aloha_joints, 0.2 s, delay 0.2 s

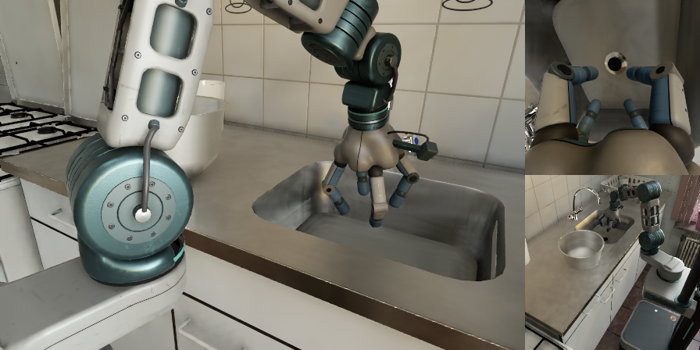R joints 14 12 10 112 -5 42 -143, 596 -206 149, 26 -6 -96, -48 86 -18, 70, tips 0 -45 157, 44 0 157, 0 44 158, -45 0 157. Torso joints 540. Camera 1 -347 431, 79 49 -37, 53 -85 1
[0.253, 0.217, 0.182, 1.962, -0.091, 0.738, -2.497, 0.44, 0.000, -0.045, 0.157, 0.044, 0.000, 0.157, 0.000, 0.044, 0.158, -0.045, 0.000, 0.157, 0.540]

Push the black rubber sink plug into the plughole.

[0.260, 0.222, 0.026, 1.978, -0.111, 0.884, -2.484, 0.44, 0.000, -0.045, 0.157, 0.044, 0.000, 0.157, 0.000, 0.045, 0.157, -0.045, 0.000, 0.157, 0.540]
